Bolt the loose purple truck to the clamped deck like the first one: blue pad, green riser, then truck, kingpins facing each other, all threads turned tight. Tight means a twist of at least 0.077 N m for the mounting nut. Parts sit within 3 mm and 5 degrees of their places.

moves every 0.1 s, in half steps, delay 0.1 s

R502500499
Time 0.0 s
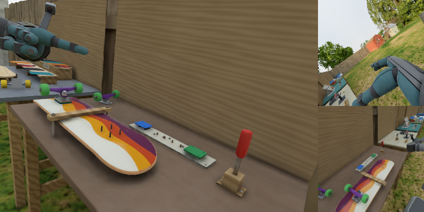C517 R463506324595508472472495404081t513490603i518589604m503590605e372494307

R502494499
R504480499e500482500
R504462499e500464500
R503446497e500448500
R501444497e500444500
R501450497e500446500
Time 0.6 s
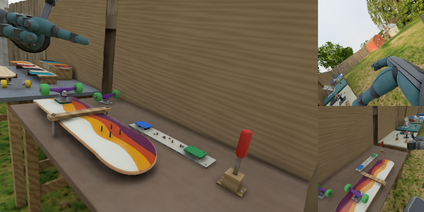C517 R463501324595508471472495404081t513490603i518589604m503590605e372489307

R502466499e501460502
hold
R504494499
hold
hold
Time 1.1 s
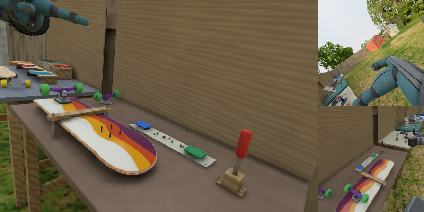C517 R463494324595508471472495404081t513490603i518589604m503590605e372481307

B503499502
B513497508
B527493518
B541490527
B551488533
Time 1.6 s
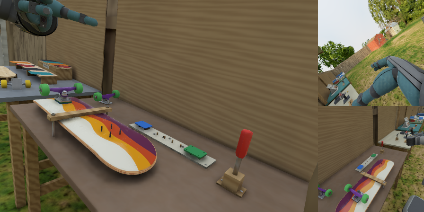C517 R467494329596508475475495403081t513490603i518589604m503590605e376481308

B558487537
B561486539
B559486538
B553487535
B544490529
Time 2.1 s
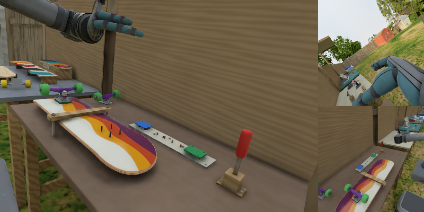C517 R488494352599509488488495401081t513490603i518589604m503590605e398481318

B532492521
B518496512
hold
hold
hold
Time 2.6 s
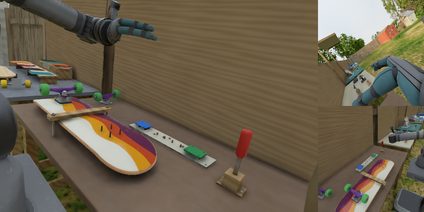C517 R494494362599508493494495400081t513490603i518589604m503590605e409481325

hold
hold
hold
hold
Re515488495
Re539470484
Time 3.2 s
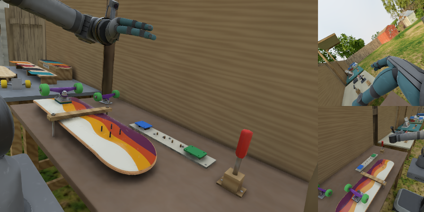C517 R493494361599508493494495400081t513490603i518589604m503590605e409481325

Re566456477
Re580454474
Re583460476
Re578468481
Re571476484
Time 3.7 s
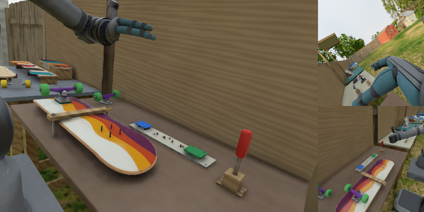C517 R493494361599509493494495400081t513490603i518589604m503590605e421474320

Re562482489
Re546488492
hold
hold
hold
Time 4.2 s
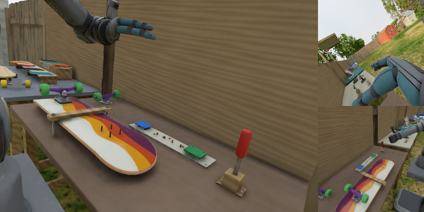C517 R493494361599508493494495400081t513490603i518589604m503590605e433470318

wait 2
R506498504503496501500
R513494512505488502500
R524486528508476506500
R537478544511464509500
R546468566514450510500e529492467
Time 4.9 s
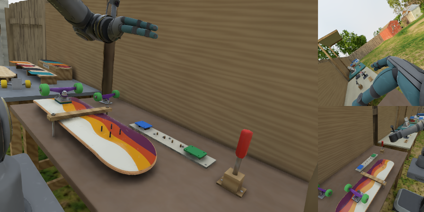C517 R496493364599510502502498400081t513490603i518589604m503590605e434469317

R552462588517436511500e537492462
R553456611515422512500
R551456635513410512500e570494463
R544460656508402510500e585500470
R530472678502394506500e598508485
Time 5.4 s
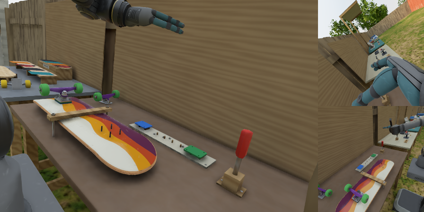C517 R506484387584516552550511414081t513490603i518589604m503590605e443468309

R509492696494386500500e609520504
R482520710489382493500e613530526
R451550714484378484500e606542548
R429580711484378478500e595554571
R424604696484384474500e579564587
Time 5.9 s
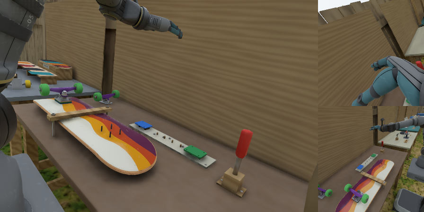C517 R502486431520520596597505478081t513490603i518589604m503590605e464472312

R436626668484396472500e561572597
R459644633481410471500e544574597
R483658597473426471500e529572589
R501672563463440473500e517568581
R512680536452452472500e506564572
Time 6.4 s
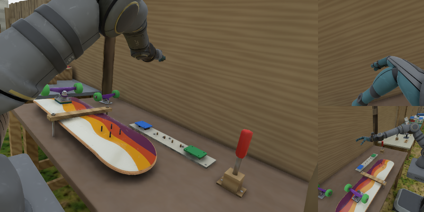C517 R490514462461536585588488546081t513490603i518589604m503590605e477486331

R521680512446464472500e499560564
R528670495443472471500
R530650483446480472500
R532624476451486475500e488538538
R528594476461492478500e489528529
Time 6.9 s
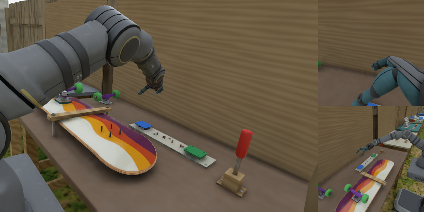C517 R494551463455572553572495569081t513490603i518589604m503590605e477499345

R523566479471496483500e489520518
R514540485482498489500e492512513
R508516493492500494500e496506506
hold
hold
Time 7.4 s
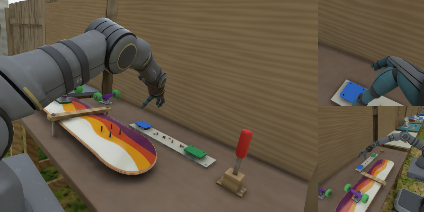C517 R498563459461584538570500571081t513490603i518589604m503590605e475503349

hold
hold
hold
R501498497
hold
hold
R501498497
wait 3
R500516500
R500536500
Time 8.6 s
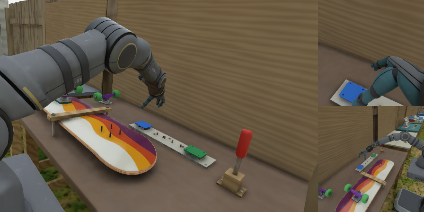C517 R498563459461584538570500571081t513490603i518589604m503590605e476503349

R502558499
R501566497
R501562497
R499550498
R500532500
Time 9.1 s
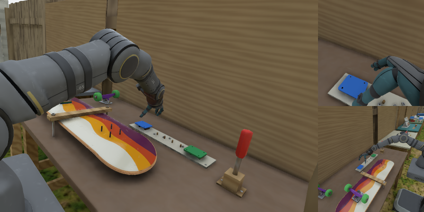C517 R498575459461584538570500571081t513490603i518589604m503590605e477508350

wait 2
R501498497
R501498497
hold
Rm500499500
Ri498500500m500487500
Ri497500500m500460488
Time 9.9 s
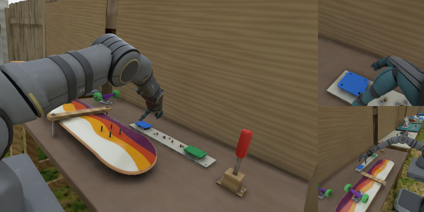C517 R498578459461584538570500571081t513490603i518589604m503589605e477510351

Ri496500500m501454471
Ri497500500m502466461
Rm502485470
hold
Rm500499495
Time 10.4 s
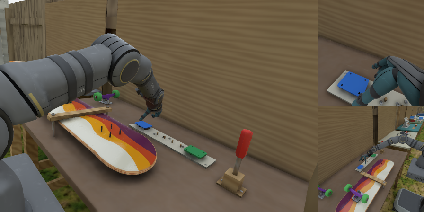C517 R498578459461584538570500571061t513490603i513589604m505538568e477510351

hold
R496504506t500505501i500495501m500500499
R488516519500496500500
R479528531t500506501i500495501
R475536538500494500500t500505500i500498499
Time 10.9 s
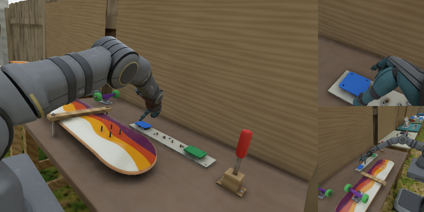C517 R496580460461584538569500572052t513494604i513581606m505537563e477511352

R476538536500494500500i500500499
R483538525i500502499
R492536513i500503498
R496534506i500504498
R501526502t500501500i500506498
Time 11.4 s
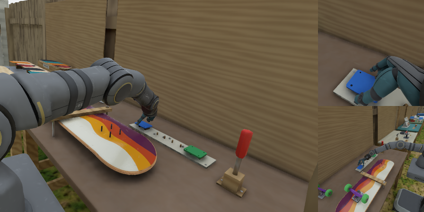C517 R492588466460584536567500574046t513498604i513577607m505537562e474523357

Rt500508501i499500500m500500499
Rt500500501i500506498m500499500
Rt500498500i500503498m500499500
Ri500503498m500500501
Ri500502499
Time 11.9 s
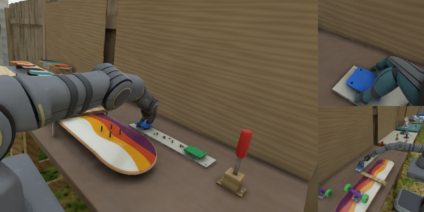C517 R492590467460584536567500574045t513499605i513578607m505536562e474526358

Ri500503499m500501500
Ri500503498
Rt500503501i500505499
R499500498t500501500i500507498
Rt500504500i500502499
Ri500500499
Rt500503500i500501499
